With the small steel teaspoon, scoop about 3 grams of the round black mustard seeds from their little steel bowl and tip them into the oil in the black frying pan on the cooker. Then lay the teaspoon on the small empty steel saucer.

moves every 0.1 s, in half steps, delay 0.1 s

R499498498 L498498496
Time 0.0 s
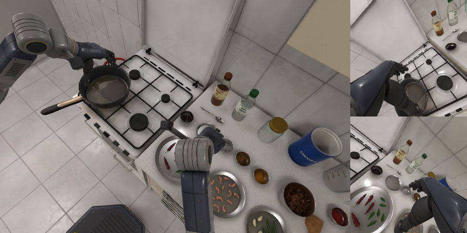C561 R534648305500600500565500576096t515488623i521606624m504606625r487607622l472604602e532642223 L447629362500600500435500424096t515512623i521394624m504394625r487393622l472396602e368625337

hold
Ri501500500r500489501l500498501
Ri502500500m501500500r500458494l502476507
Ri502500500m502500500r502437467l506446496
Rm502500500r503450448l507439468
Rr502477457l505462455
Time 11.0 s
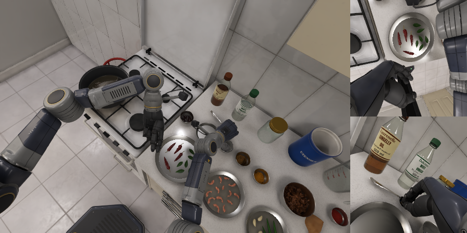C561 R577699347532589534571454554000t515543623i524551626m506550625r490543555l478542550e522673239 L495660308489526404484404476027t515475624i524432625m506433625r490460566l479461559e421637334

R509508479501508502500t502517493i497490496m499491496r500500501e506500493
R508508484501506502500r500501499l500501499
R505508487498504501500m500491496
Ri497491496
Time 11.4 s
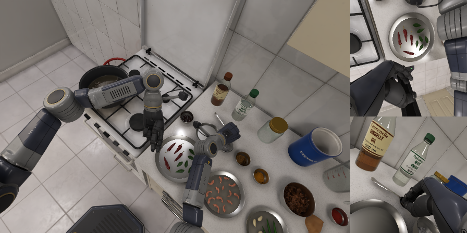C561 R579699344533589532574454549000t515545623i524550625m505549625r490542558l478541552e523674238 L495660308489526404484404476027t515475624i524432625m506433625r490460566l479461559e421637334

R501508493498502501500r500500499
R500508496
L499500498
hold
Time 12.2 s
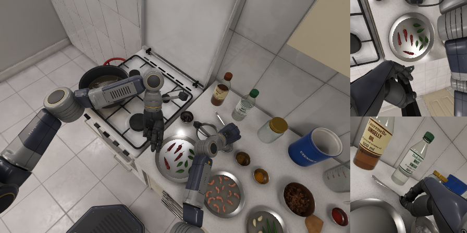C561 R579699343534589531575455549000t516544623i524550625m508549625r490543556l478542551e523673238 L495660308489526404484404476027t515475624i524432625m506433625r490460566l479461559e421637334

R500464496498500505500t501510496i498495498m498496497r500499502l501499501
R505466496494498511500t500501500i500501500m499501499r500497504l500499503
R507474495490496519500t499486501i501512500m500514501r500498508l501497506
R508484494489494522500t499493502i501507501m500506501r500499507l501498507
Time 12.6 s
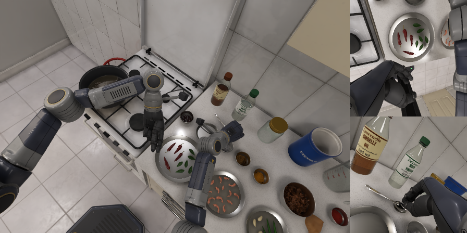C561 R580693343529591529577460550000t516544623i524551626m506550625r490541558l478541552e525670239 L495660308489526404484404476027t515475624i524432625m506433625r490460566l479461559e421637334

R508492494489494522500t499486501i500511500m500512501
R508496494491496521500t500496501i499503500m499503500r500500502l500500502
R505496496493496516500t500489500i499510499m500511500r500500501l500500501
R501498497495498509500t500485500i500515500m500515500
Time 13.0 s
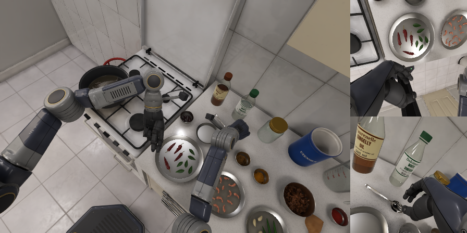C561 R582691342512597522580477556015t515532625i524562626m507562626r490540565l479539559e525662243 L495660308489526404484404476027t515475624i524432625m506433625r490460566l479461559e421637334

R498498496
Ri500508500
R498498496500500500500
hold
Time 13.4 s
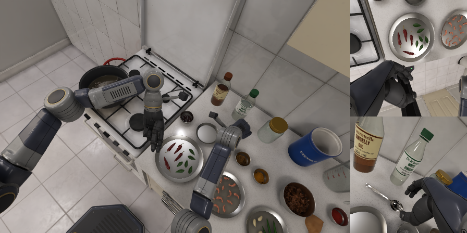C561 R582691342508598520580481557044t515518625i524576626m507576626r490540566l479539560e524659245 L495660308489526404484404476027t515475624i524432625m506433625r490460566l479461559e421637334

hold
hold
hold
R494502502500504500500
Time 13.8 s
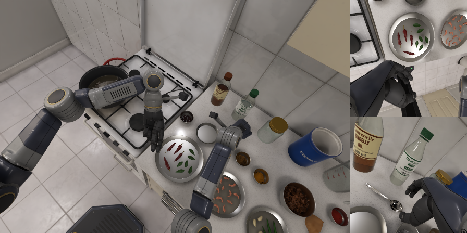C561 R582691342508598520580482557045t515517625i524577626m507577626r490540566l479539560e524659245 L495660308489526404484404476027t515475624i524432625m506433625r490460566l479461559e421637334

R491506506500508500500
R487510512500514500500
R488514513500518500500
R489514511501514497500
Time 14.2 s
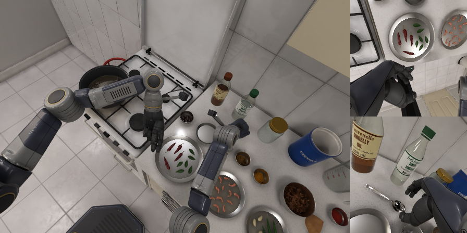C561 R581693344509598519585482550045t515517625i524577626m507577626r490540566l479539560e521657249 L495660308489526404484404476027t515475624i524432625m506433625r490460566l479461559e421637334

R493514505499508498500
R496516500500504500500
R496514500
R498516494
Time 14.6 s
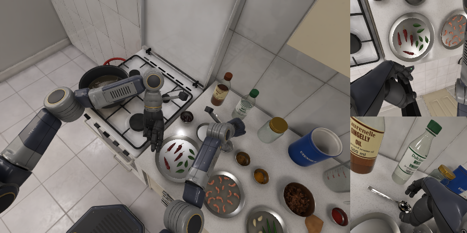C561 R580696346511598519587482545045t515517625i524577626m507577626r490540566l479539560e519657251 L495660308489526404484404476027t515475624i524432625m506433625r490460566l479461559e421637334

R498514494
R498510496
R498510496
R498510496t501499500
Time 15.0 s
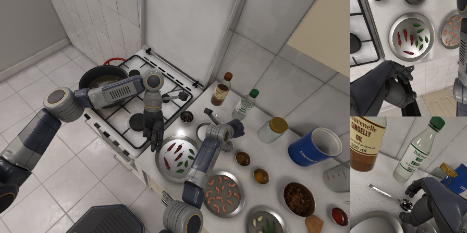C561 R580699346511598519587481545045t514517625i524577626m507577626r490540566l479539560e518658251 L495660308489526404484404476027t515475624i524432625m506433625r490460566l479461559e421637334

hold
R498510496
hold
hold
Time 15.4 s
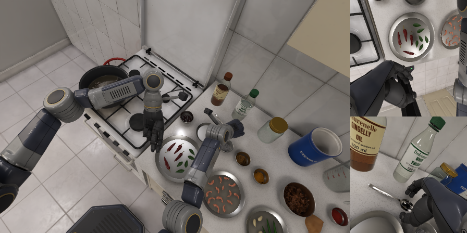C561 R580699346511598519587481545045t514517624i524577626m507577626r490540566l479539560e518657252 L495660308489526404484404476027t515475624i524432625m506433625r490460566l479461559e421637334

R498506496t502499500
R498502496t501503500i500495500m500495500
R498500496t501504500m500494500
Ri500494500m500494500
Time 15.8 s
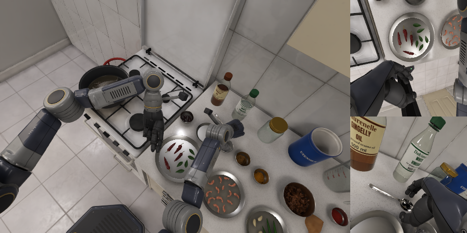C561 R580699346511598519587482545044t515517624i524576626m507576626r490540566l479539560e518657252 L495660308489526404484404476027t515475624i524432625m506433625r490460566l479461559e421637334

Rt500504500i500494500m500494500
Rt500504500i500494500m500494500
Rt500504500i500494500m500494500
Rt500504500i500494500m500494500
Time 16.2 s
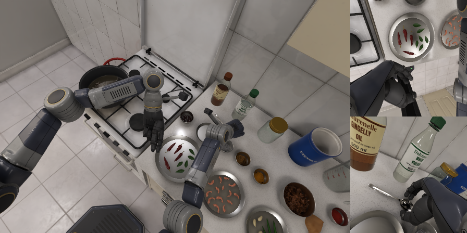C561 R580699346511598519587482545030t515522624i524567626m507567626r490540566l479539560e518658251 L495660308489526404484404476027t515475624i524432625m506433625r490460566l479461559e421637334

Rt500504500i500494500m500494500
Rt500504500i500494499m500497499
Rt500499500i500494499m500500499
Rt500504499i500497499m500496498
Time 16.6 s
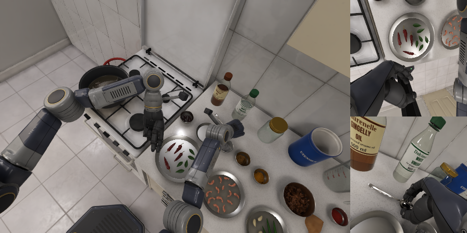C561 R580699346511598519587481545023t515525625i524561626m507563626r490540566l479539560e518658251 L495660308489526404484404476027t515475624i524432625m506433625r490460566l479461559e421637334

Rt501512497i499495498m499493498r500500498l500501498
Rt501517496i499495498m499492497r500500497l501500497
Rt501511497m500494498l501500497
Rt500506498i499496499m500496499r500500497l501501497
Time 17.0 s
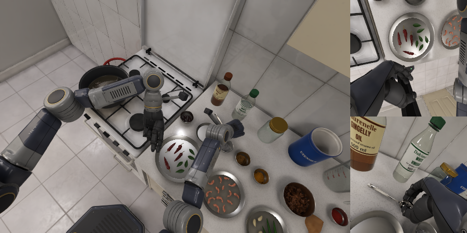C561 R580699346511598519587482545008t516534622i523556624m506557623r490540564l479539558e518658251 L495660308489526404484404476027t515475624i524432625m506433625r490460566l479461559e421637334

Rt500498501i500499500m500499501r500500497l501500497
Rt500499501i500499500l500500498
R497494497t500502500i500498500m500499500r500500497l500500498
R497492497t500502500l500500498
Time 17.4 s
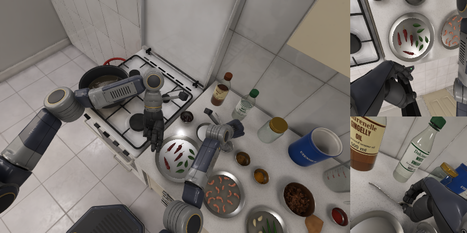C561 R580699346511598519587481545003t516536622i523554624m506554624r490540561l479539555e518658251 L495660308489526404484404476027t515475624i524432625m506433625r490460566l479461559e421637334

R497488497i500498500m500498500r500501497l500501498
R498482494t500503500i500497500m500498500
R498480494t500504499l500501499
R498482496t500506498i499497499m500497499r499501499l500501499
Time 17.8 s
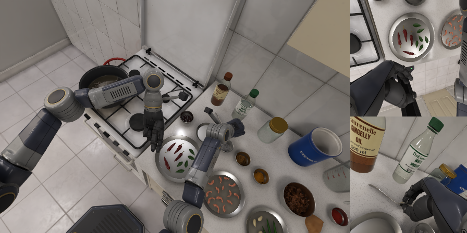C561 R580697346511598519587481545002t516537623i523553624m506553624r490541558l479540552e519657251 L495660308489526404484404476027t515475624i524432625m506433625r490460566l479461559e421637334

R497486497t501507497i499496498
R496492495t501508497i499494498m500495498r500501499l500501499
Rt501508498r500501499
R498498496
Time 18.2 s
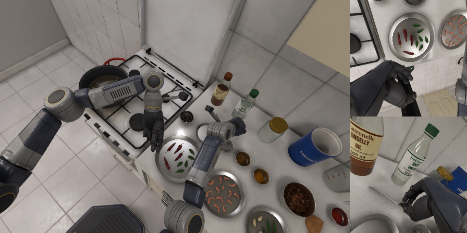C561 R580694346511598519587481545000t516538622i523552624m506552624r490542557l478541551e519656251 L495660308489526404484404476027t515475624i524432625m506433625r490460566l479461559e421637334

R497498497t501509498r500501499
hold
Rt501510497i498494498m499495498
R498490494e498484505 L497490499e506492498
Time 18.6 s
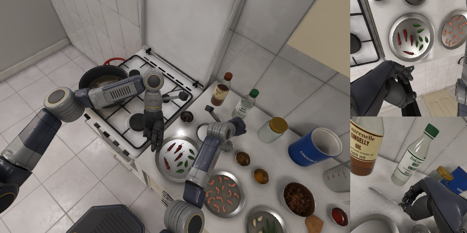C561 R580694346511598519587481545000t516538623i524552625m507552624r490543556l478542551e519656251 L495660308489526404484404476027t515475624i524432625m506433625r490460566l479461559e421637334

R498476494e498470505 L499476498e505476496
R497462497e498458505 L498464496e506464498
R496452495e498454505 L496454495e506458498
R498444494e496450506 L497446497e507454497
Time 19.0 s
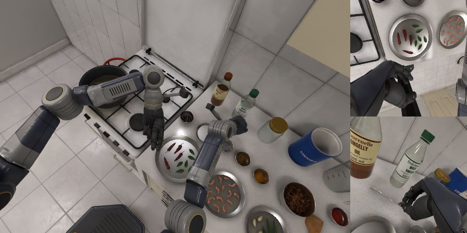C561 R580689346511598519587481545000t516538623i523552625m506552624r490543556l478542551e519651251 L496655308489526404484404476027t515475624i524432625m506433625r490460566l479461559e421633334

R497446497e496448506 L497446499e507452497
R497458497e494454507 L499460498e506460498
R497458497e494454507 L499460498e506460498
R497458497e496452506 L498458496e506458498
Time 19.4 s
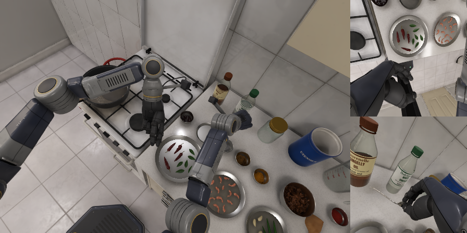C561 R580677346511598519587481545000t516538623i523552625m506552624r490543556l478542551e519639251 L495643308489526404484404476027t515475624i524432625m506433625r490460566l479461559e421620334

R496458495e496454506 L497458497e506458498
R498458494e495456504 L497460497e506460498
R498464494e496458506 L497466497e504462498
R496478495e494468507 L497480499e504474498
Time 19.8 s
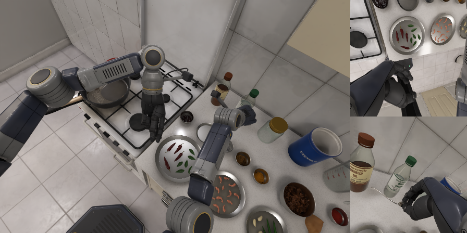C561 R580669346511598519587481545000t516538623i523552625m506552624r490543556l478542551e519632251 L495635308489526404484404476027t515475624i524432625m506433625r490460566l479461559e421613334

Re496486506 L497492499
hold
R498498496
R498494496
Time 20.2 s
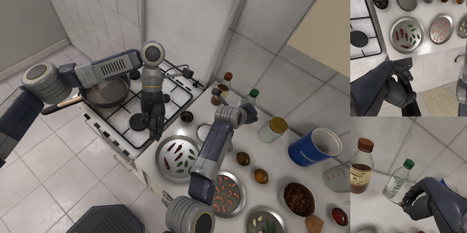C561 R580667346511598519587482545000t516538623i523552625m506552624r490543556l478542551e519628251 L495633308489526404484404476027t515475624i524432625m506433625r490460566l479461559e421610334

hold
R495496493 L498498496
R490496491499496503500 L500502500503500497500
R485496485496494506500 L504506505506498493500
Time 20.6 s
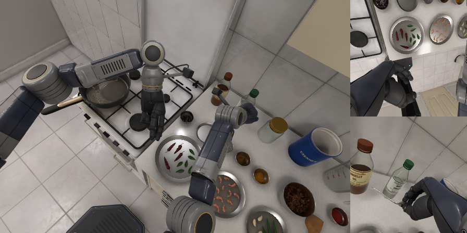C561 R580666346511598519587481545000t516538623i523552625m506552624r490543556l478542551e520628251 L495633308489526404484404476027t515475624i524432625m506433625r490460566l479461559e421610334

R478494479494492507500i499493498m500496499 L506510509509496490500
R471492471493486509500 L506514510513496488500
R461490462491482515500 L510518513515494485500
R455490458488480518500t502513495i498492496m500494497 L513522516518492482500
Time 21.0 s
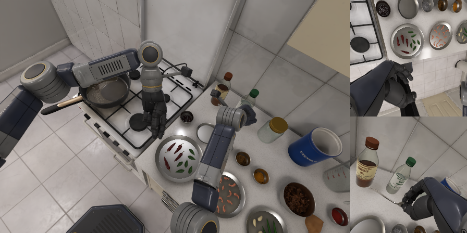C561 R575666342504599516584488552000t516538623i523551625m506552625r490543556l478542551e523632246 L497635310493533406478407469027t515475624i524432625m506433625r490460566l479461559e419611335

R453490459488478518500t502515495i498491496m499493497 L514522518518492482500e480498508
R453490459487478516500t502517494i498490496m499492496 L511520517518492482500e478498509
R452490457485478517500 L511520517519492484500
R451490455486478519500 L512520514517492484500
